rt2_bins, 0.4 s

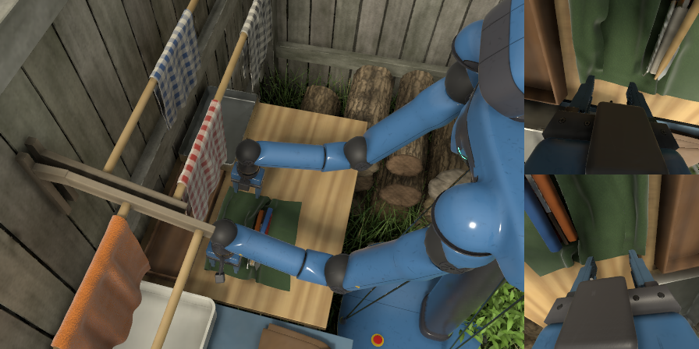R 619 -53 49, 9 0 -100, 100 0 9, 60. L 609 205 46, 9 0 -100, -100 0 -9, 60. Base. Camera 289 687 1423, 19 -50 -85, -96 -28 -5

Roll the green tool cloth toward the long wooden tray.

0 145 127 131 128 120 128 118 150 129 131 128 121 128 119 128 128 128
